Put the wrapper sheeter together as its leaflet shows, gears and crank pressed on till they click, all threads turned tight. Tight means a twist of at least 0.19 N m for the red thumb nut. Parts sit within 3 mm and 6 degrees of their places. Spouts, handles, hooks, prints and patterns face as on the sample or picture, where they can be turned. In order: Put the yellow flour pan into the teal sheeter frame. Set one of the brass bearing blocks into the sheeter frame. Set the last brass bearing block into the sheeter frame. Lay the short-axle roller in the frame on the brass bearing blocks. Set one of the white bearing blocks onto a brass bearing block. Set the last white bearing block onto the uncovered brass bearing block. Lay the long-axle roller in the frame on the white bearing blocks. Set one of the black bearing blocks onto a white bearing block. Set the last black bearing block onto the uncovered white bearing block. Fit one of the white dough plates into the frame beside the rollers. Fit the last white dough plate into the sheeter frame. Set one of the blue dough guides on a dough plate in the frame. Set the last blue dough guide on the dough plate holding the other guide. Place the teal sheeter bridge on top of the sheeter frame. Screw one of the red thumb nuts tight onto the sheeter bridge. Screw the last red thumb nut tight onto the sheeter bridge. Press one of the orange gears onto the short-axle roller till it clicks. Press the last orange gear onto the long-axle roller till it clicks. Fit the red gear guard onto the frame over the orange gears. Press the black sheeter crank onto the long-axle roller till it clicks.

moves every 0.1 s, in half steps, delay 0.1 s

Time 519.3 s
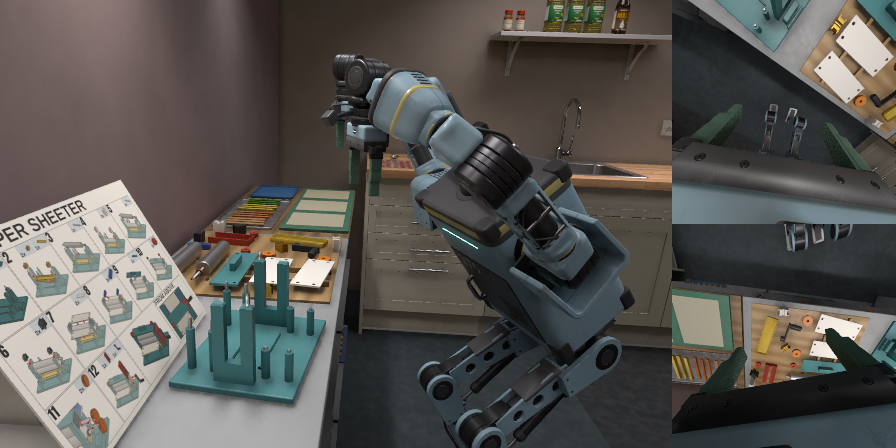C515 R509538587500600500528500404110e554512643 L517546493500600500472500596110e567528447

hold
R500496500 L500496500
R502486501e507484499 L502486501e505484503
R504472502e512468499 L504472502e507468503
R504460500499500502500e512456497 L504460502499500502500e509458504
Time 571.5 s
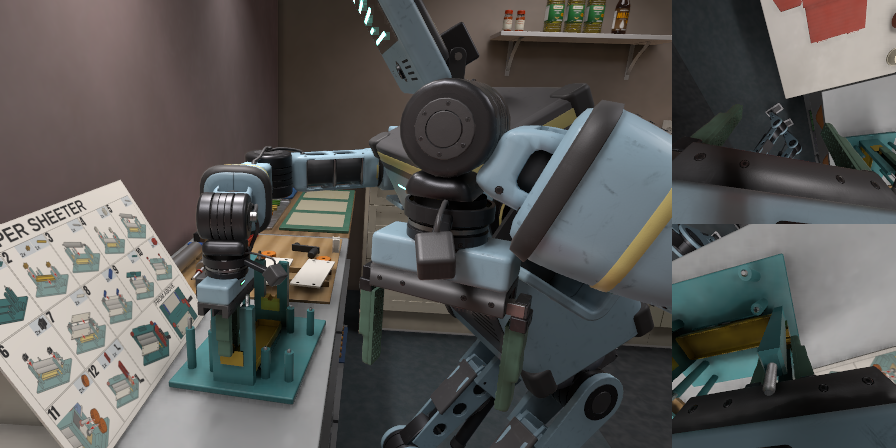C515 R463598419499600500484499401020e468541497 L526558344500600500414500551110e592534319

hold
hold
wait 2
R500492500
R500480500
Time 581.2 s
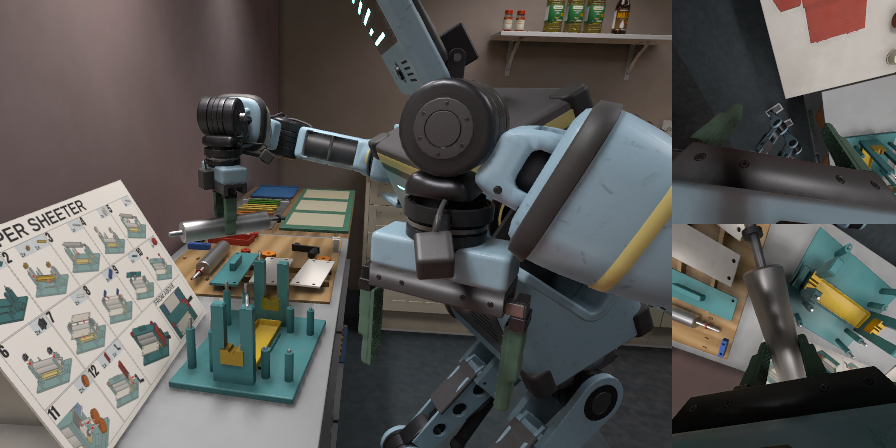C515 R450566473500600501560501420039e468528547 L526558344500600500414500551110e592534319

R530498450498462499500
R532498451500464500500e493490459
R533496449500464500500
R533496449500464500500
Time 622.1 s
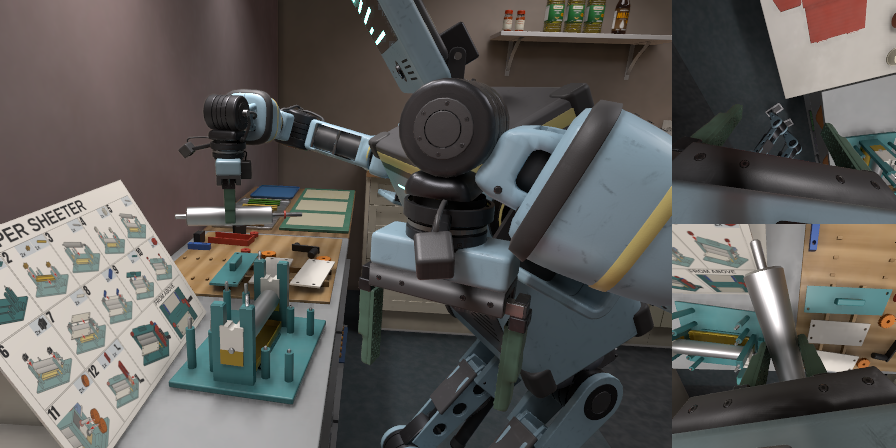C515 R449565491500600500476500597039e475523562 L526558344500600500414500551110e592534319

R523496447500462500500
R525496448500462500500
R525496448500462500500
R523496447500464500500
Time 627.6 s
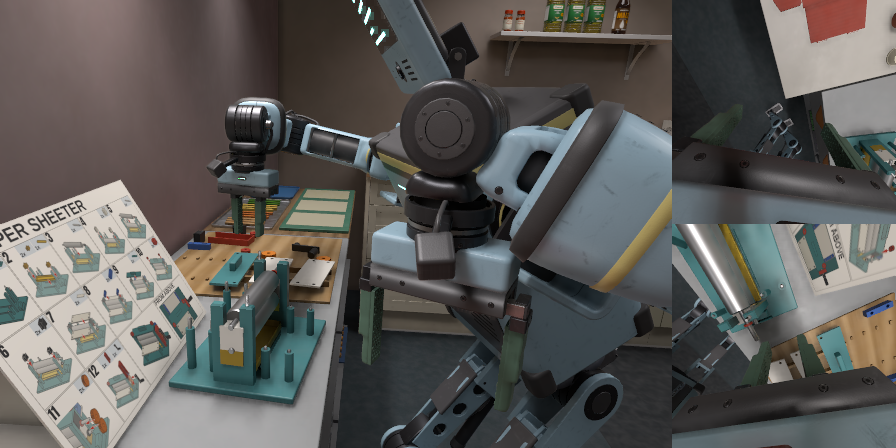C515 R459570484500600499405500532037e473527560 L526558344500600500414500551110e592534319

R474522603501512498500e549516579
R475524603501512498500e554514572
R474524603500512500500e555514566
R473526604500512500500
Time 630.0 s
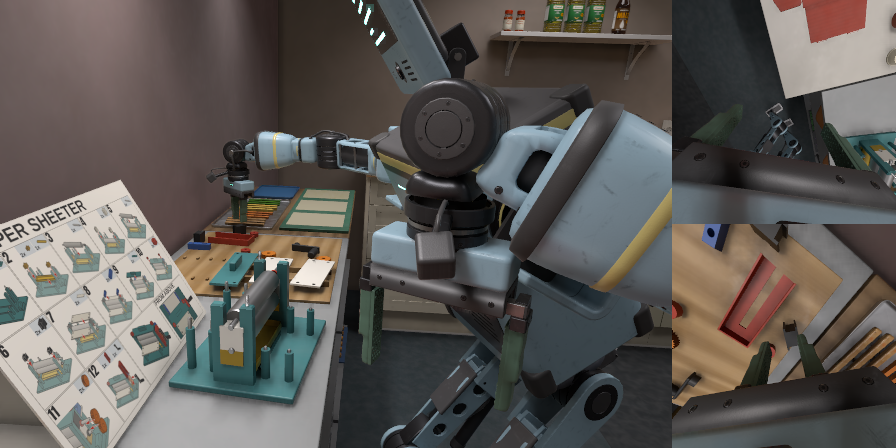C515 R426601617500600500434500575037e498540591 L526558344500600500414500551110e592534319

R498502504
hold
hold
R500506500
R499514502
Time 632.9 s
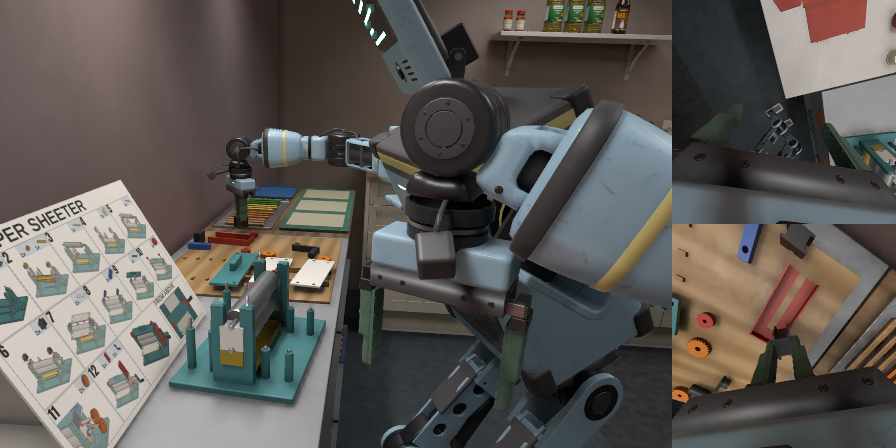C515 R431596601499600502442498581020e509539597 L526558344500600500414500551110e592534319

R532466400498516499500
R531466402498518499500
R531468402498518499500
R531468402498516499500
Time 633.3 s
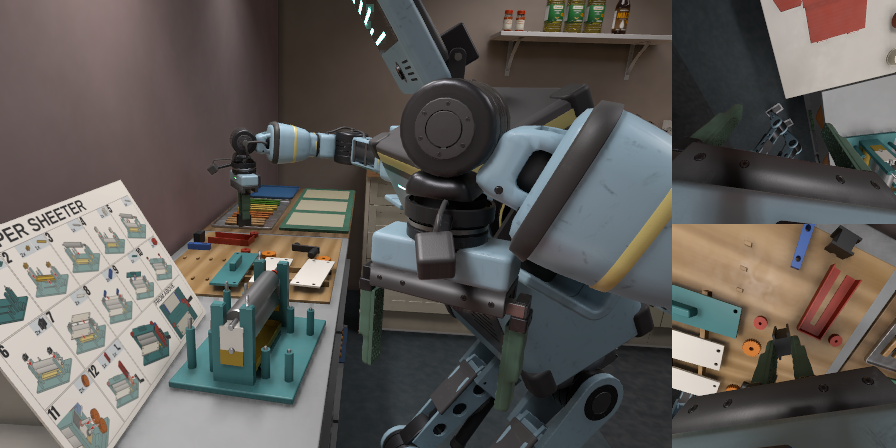C515 R439587577499600501454499589020e513538599 L526558344500600500414500551110e592534319

R529468401498516499500
R529466401499516497500e477490492
R529466401501516498500e470488488
R531468402500516500500e467488485
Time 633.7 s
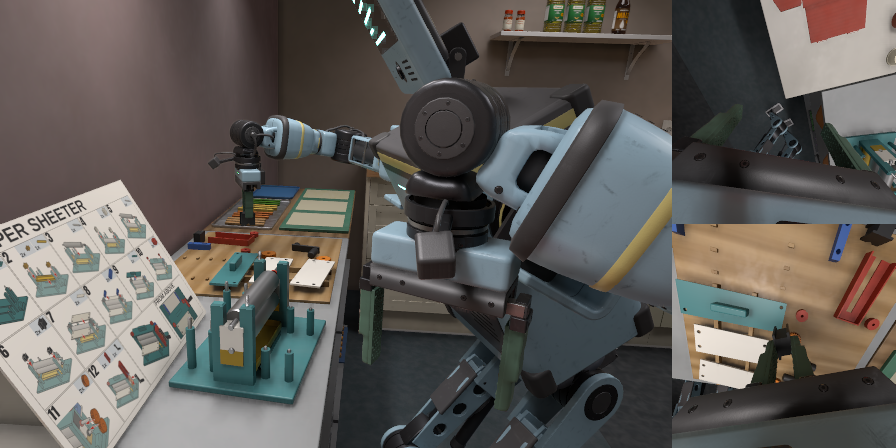C515 R444581559499600501464499593020e510537598 L526558344500600500414500551110e592534319

R531468402498516499500e463488480
R530466404498518499500e456484475
R530466404500518500500e454482467
R530466404500516500500e450478461
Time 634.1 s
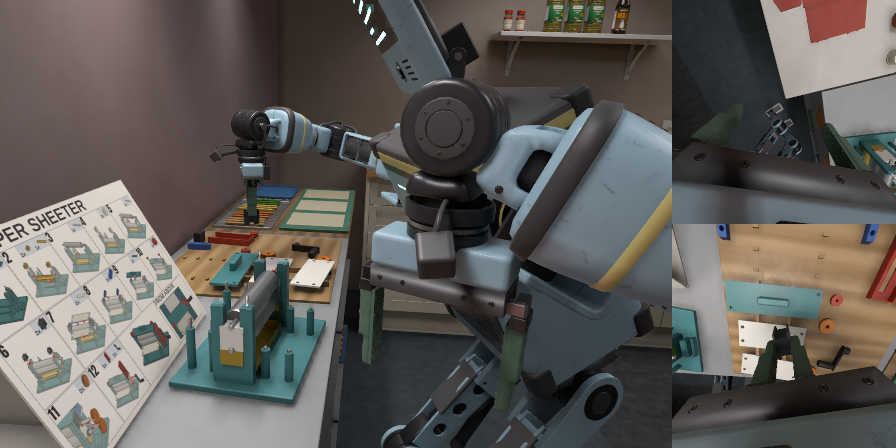C515 R452573535499600501478499597020e500533592 L526558344500600500414500551110e592534319

R528468403498516499500e446476455
R530468404498516499500
R531466402500516500500
R530466404500518500500
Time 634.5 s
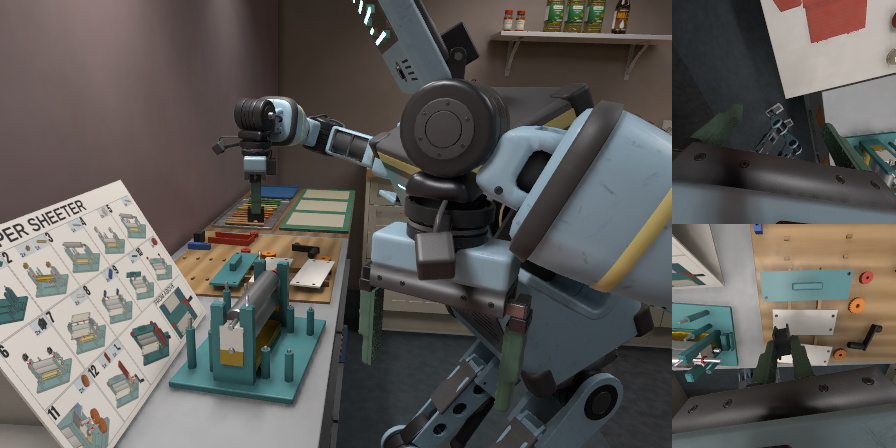C515 R458566516499600500488500599020e491529584 L526558344500600500414500551110e592534319

R528468403500518500500
R530472404498516499500e454462425
R530478404498516499500
R530488404500516500500
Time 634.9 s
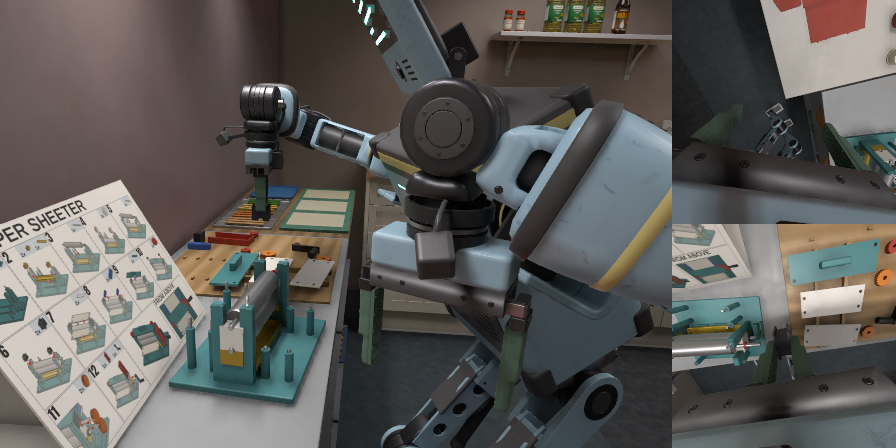C515 R465560495499600501500499600020e479522569 L526558344500600500414500551110e592534319

R529502405500516500500
R524518416498514499500
R521532432498512499500
R515544454
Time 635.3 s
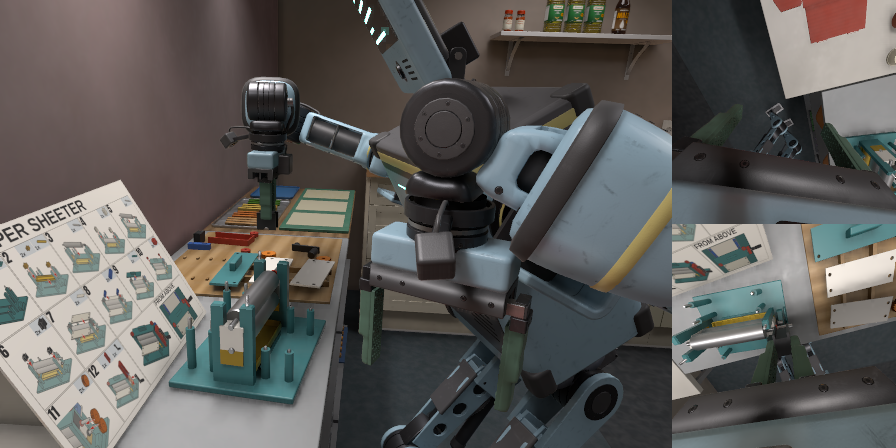C515 R471561473500600501513499599020e470518548 L526558344500600500414500551110e592534319

R508546473499504502500e491512478
R503538488e496508494
R501526498
hold
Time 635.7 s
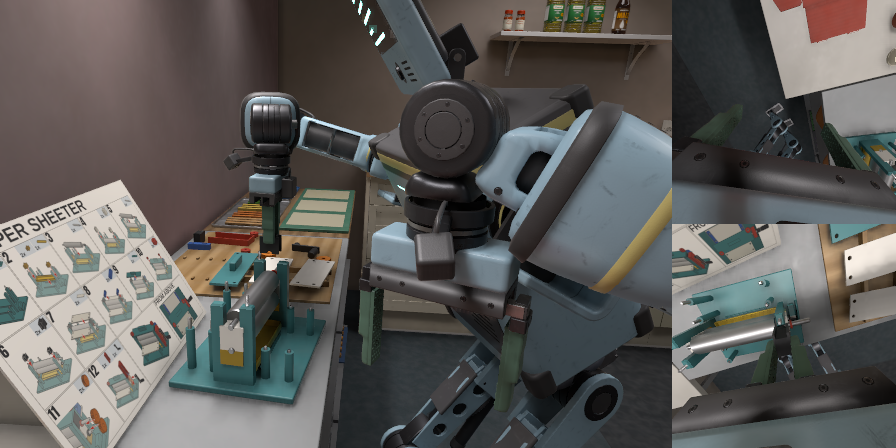C515 R473569467499600500516500599020e469520544 L526558344500600500414500551110e591535319

R499504502
hold
hold
R503502499
R503506499498500499500
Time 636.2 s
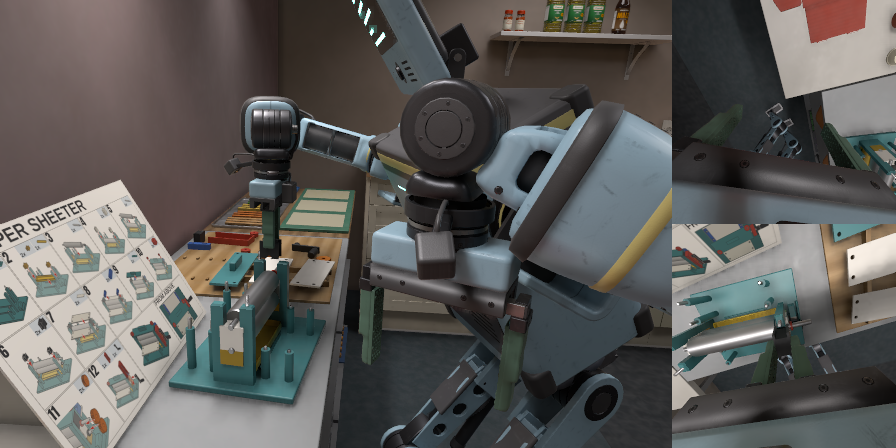C515 R473571468499600500516500599020e469521545 L526558344500600500414500551110e591535319

R503508499
R501512498
R501520498
R500528500
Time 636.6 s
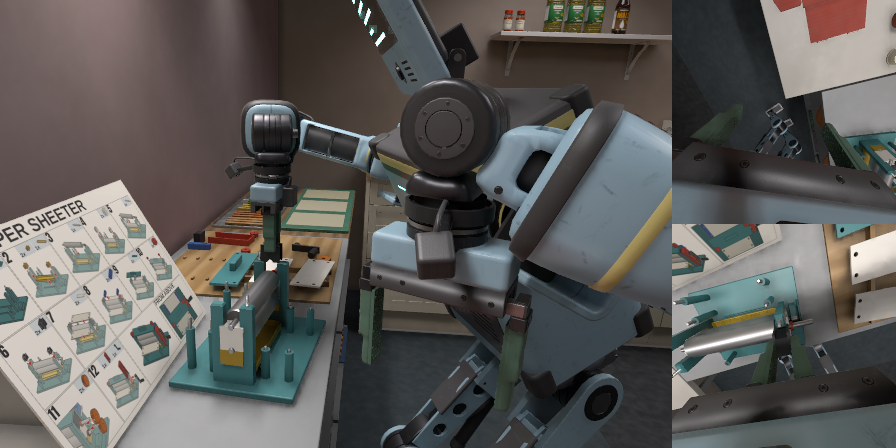C515 R473574467500600499516501599020e468523545 L526558344500600500414500551110e591535319

R500534500
R500536500
R500526500
R500514500
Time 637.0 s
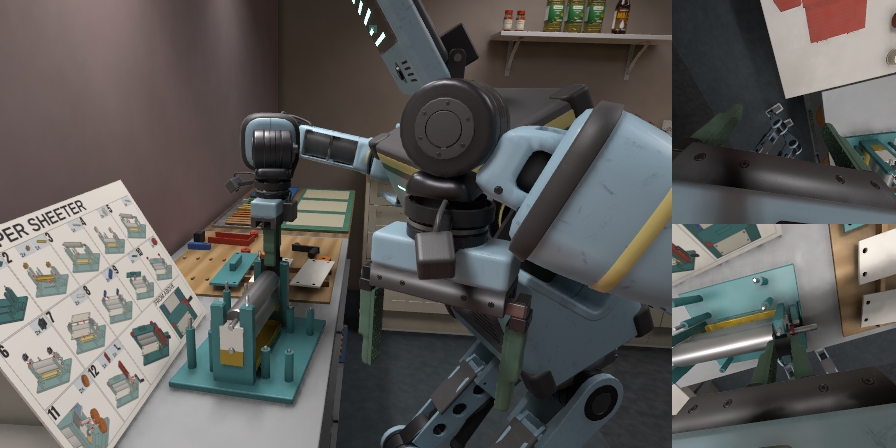C515 R473580467500600500516501599020e468526545 L526558344500600500414500551110e591535319

hold
hold
R500500500500500500510
R500500500500500500506
hold
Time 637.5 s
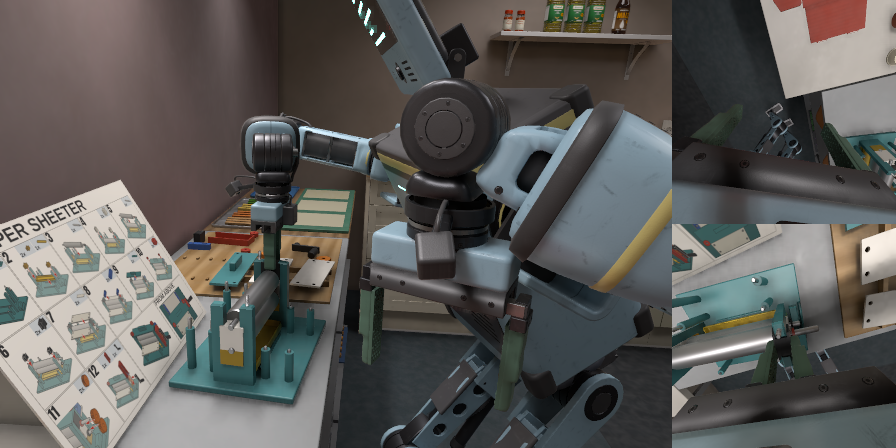C515 R473581467499600499516501599021e468527545 L526558344500600500414500551110e591535319

hold
hold
hold
R500490500
R499478502
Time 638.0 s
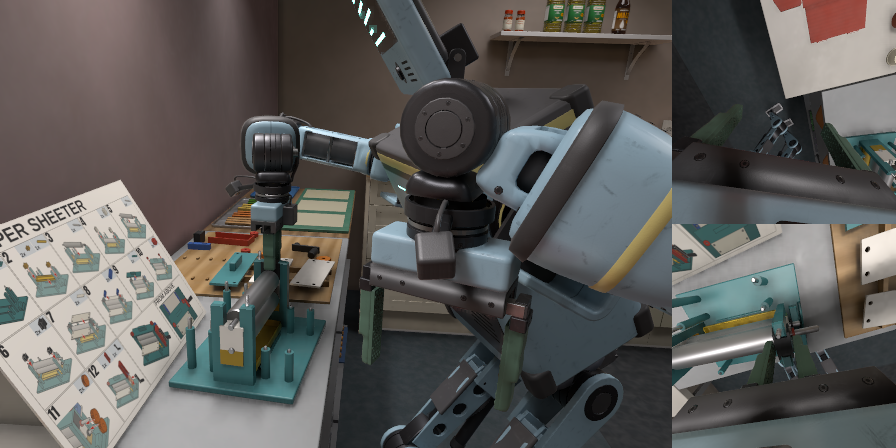C515 R473581467499600499516501599026e468527545 L526558344500600500414500551110e591535319

R495464511
R486458524501500503528
R473462547502500505500
R464470567501500507500
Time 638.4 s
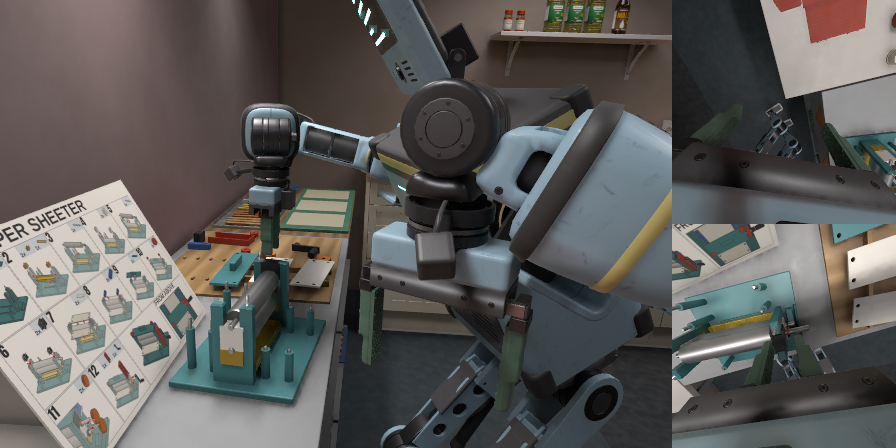C515 R471573471498600500516501599037e469524547 L526558344500600500414500551110e591535319

R456486583500500509500e534498578
R450502591501498512500e540504583
R448514597504498511500
R448522597504500511500
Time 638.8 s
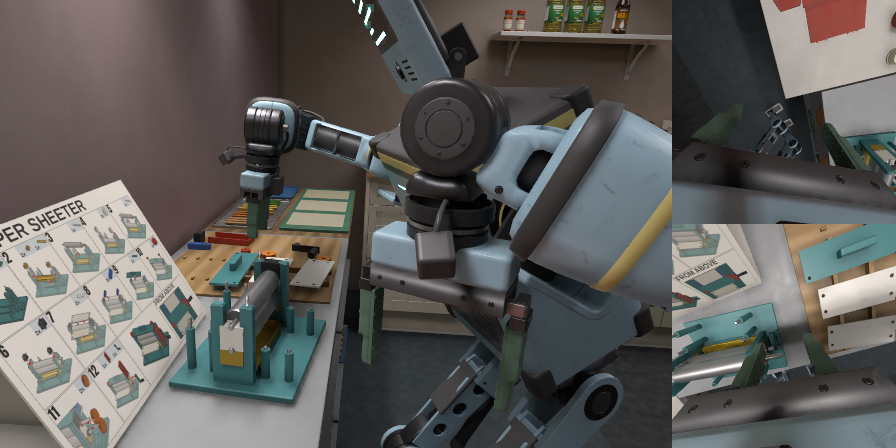C515 R461571489491600500515501599054e476523564 L526558344500600500414500551110e592534319

R448528597501500512500
R448528597501498512500
R448528595503498512500
R447526594503500512500
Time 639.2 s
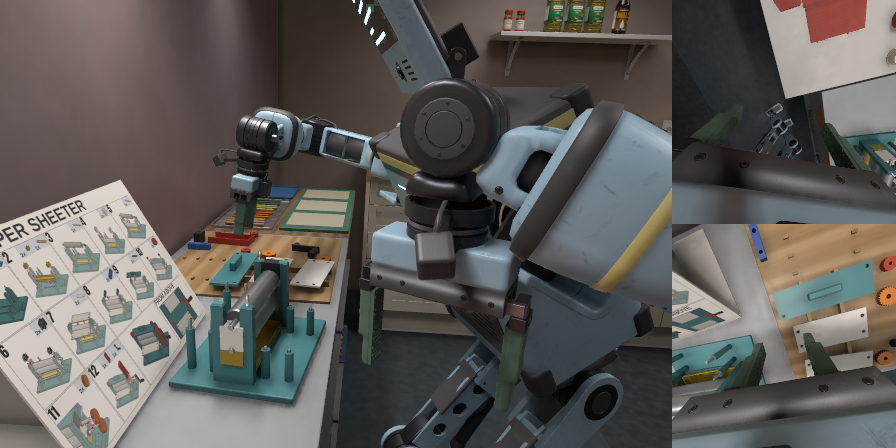C515 R450577511483598502514501599054e487530580 L526558344500600500414500551110e592534319

R447526594501500512500
R448526597501500512500e551514542
R448528597503500512500e549510536
R448526597503500512500
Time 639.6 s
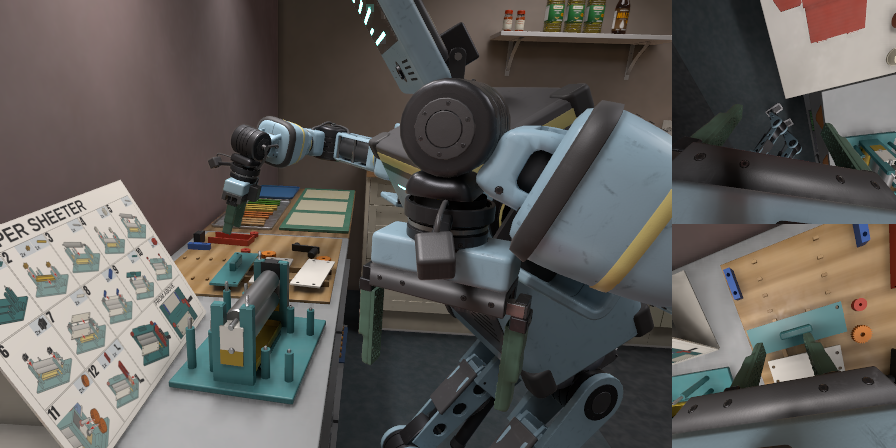C515 R438583532474597503514501599054e498534591 L526558344500600500414500551110e592534319

R448528597501500512500
R448526595501498512500
R448526595503498512500
R446526596503500512500
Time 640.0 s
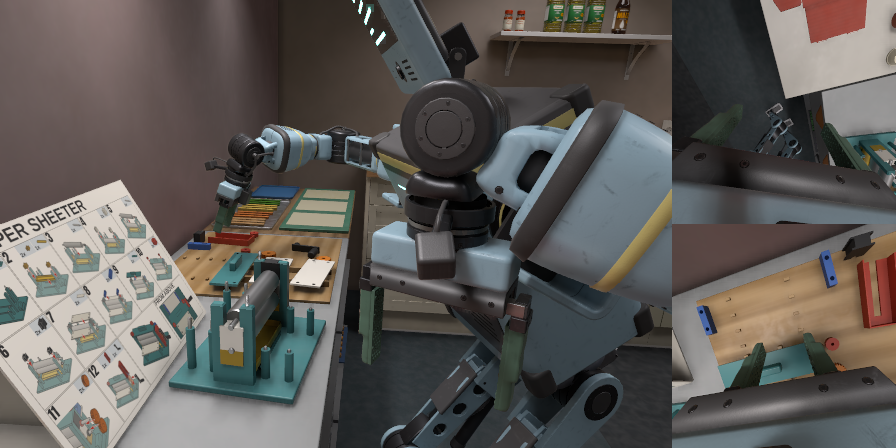C515 R425589556465594504513500599054e509538597 L526558344500600500414500551110e592534319

R446528596501500512500
R448528597501500512500
R448526595501500512500
R448524592501500512500
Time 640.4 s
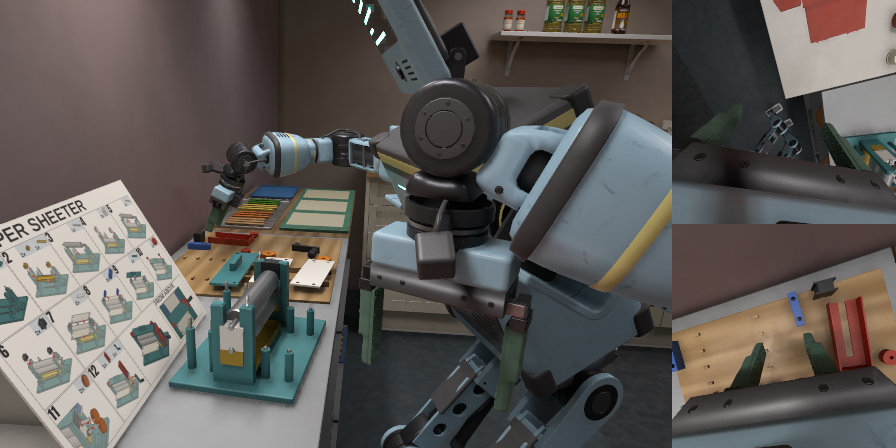C515 R414595577457590505512500599054e511539598 L526558344500600500414500551110e592534319

R451524585501500512500
R459522573502500510500
R469514552501500507500e487498494
R478508532500500504500
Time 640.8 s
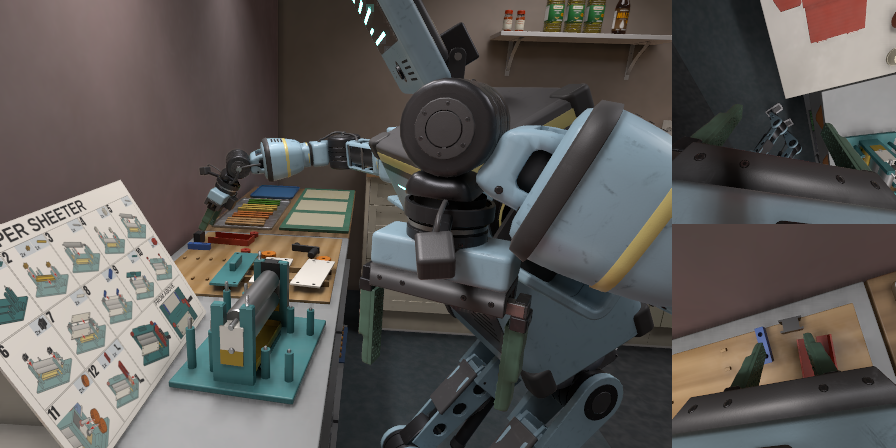C515 R406600592452588506512500599054e509541597 L526558344500600500414500551110e592534319

R490502513
hold
R500500500
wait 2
R496508498501500503500
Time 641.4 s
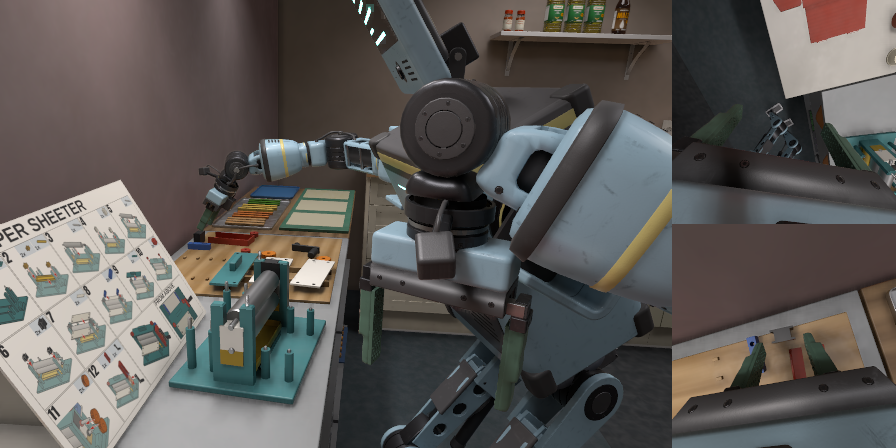C515 R404600595451587506512500599054e507540596 L526558344500600500414500551110e592534319

R490520498
R482532500
R477538502
R482532500502498501500
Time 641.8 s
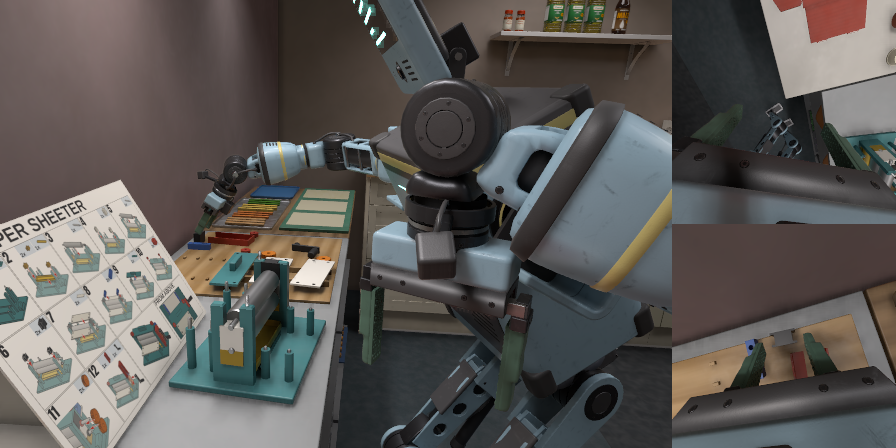C515 R402604595450586506512500599054e505541595 L526558344500600500414500551110e592534319

R490522502
R495508502
hold
hold
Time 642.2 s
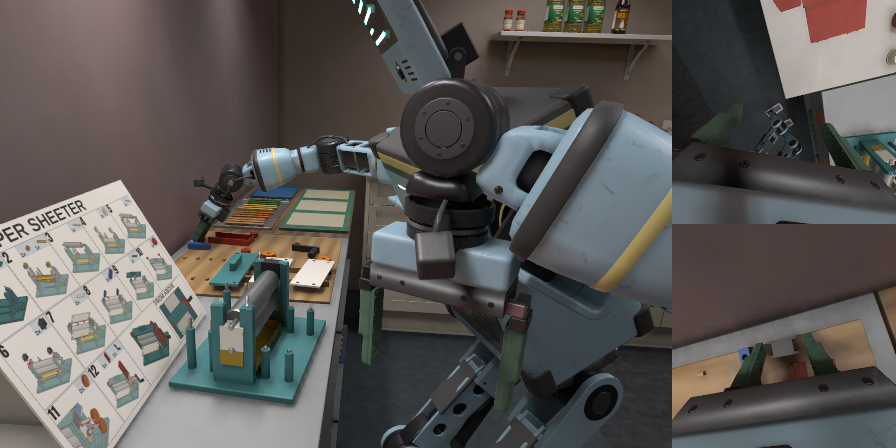C515 R399609595450586507511499599054e501543593 L526558344500600500414500551110e592534319

R500500500500500500477
hold
hold
hold
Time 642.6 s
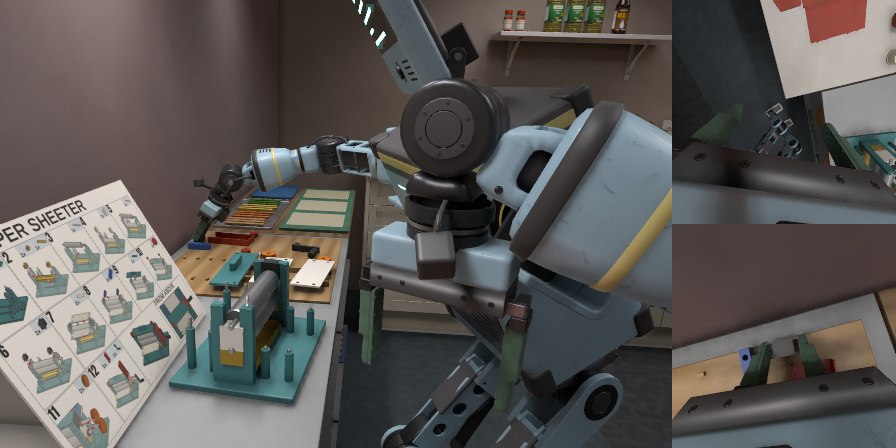C515 R399609595450586507511499599037e501543593 L526558344500600500414500551110e592534319

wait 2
R500490500500500500492
R501478498
R506464492
R514458484
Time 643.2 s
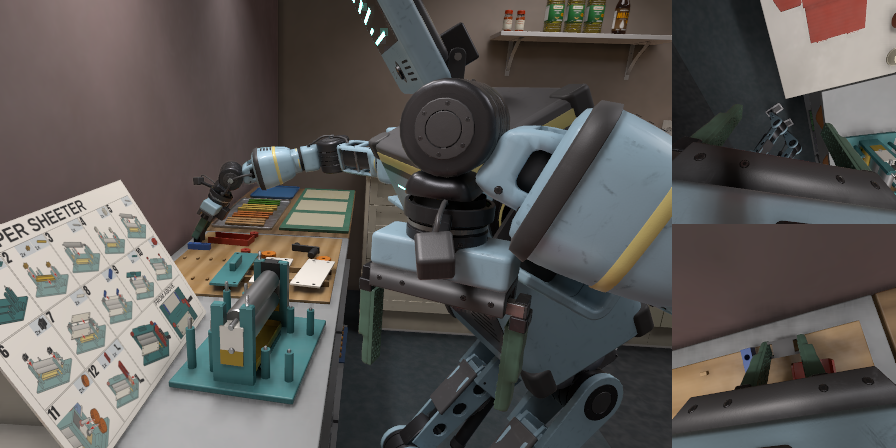C515 R399606595450586507511499599037e503542594 L526558344500600500414500551110e592534319

R528462469
R543476452498500499500
R557494436
R565508427
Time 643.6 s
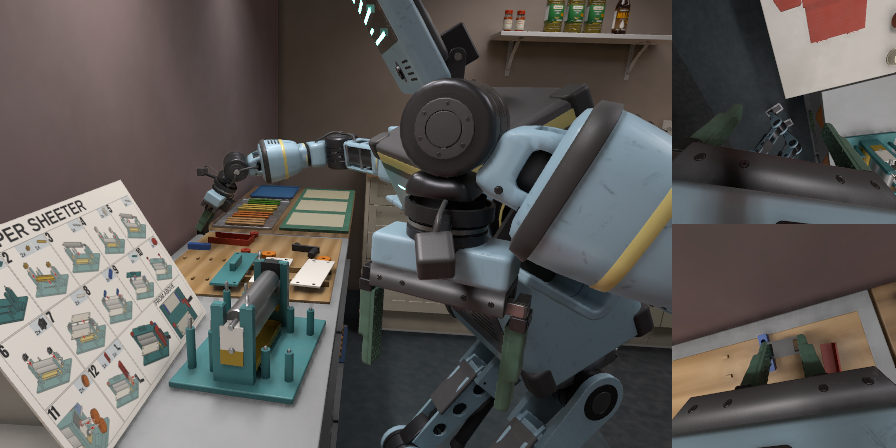C515 R406599587449586506511499599037e510540598 L526558344500600500414500551110e592534319

R562520430
R551528442
R533532463
R518530480
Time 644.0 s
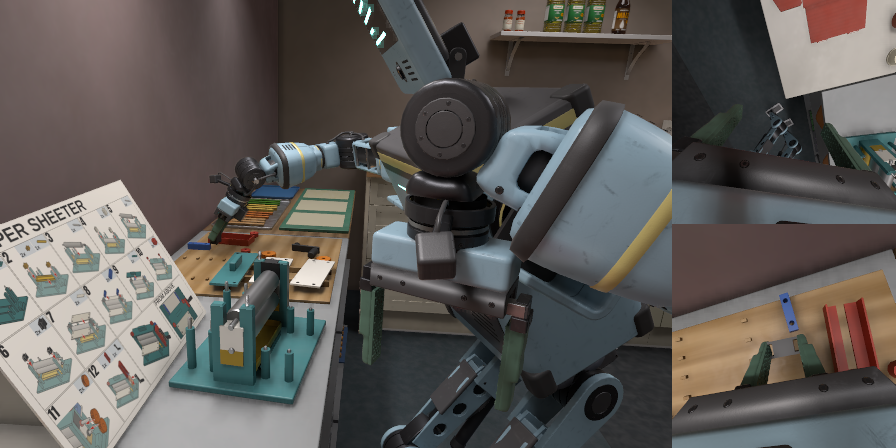C515 R417603574450586506511500599037e515540600 L526558344500600500414500551110e592534319

R509524491
R504514497
hold
R498502499500502500500
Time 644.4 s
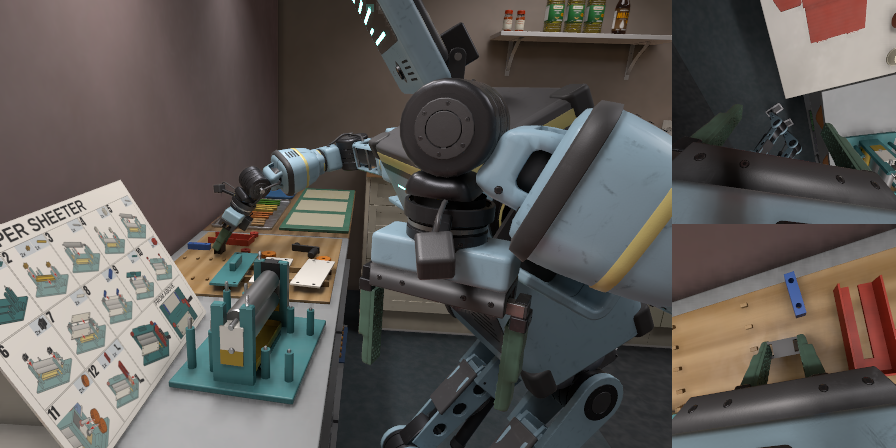C515 R420608572450586506511500599037e516541600 L526558344500600500414500551110e592534319

hold
R500500500
hold
hold
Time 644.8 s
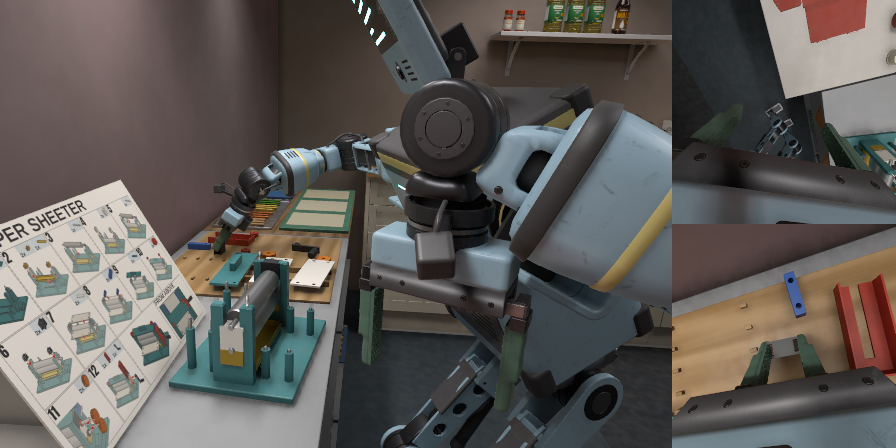C515 R420608571450586506512500599037e515541600 L526558344500600500414500551110e592534319

R500500500
R500502500
R500506500
R500506500
R500506500
R500504500
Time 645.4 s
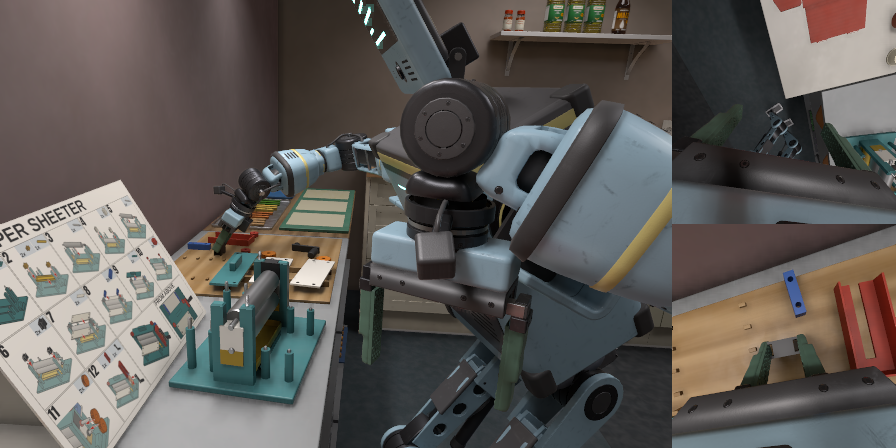C515 R420609571450586506512500599037e515541600 L526558344500600500414500551110e592534319

R500500500
hold
hold
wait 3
R500500500500500500510
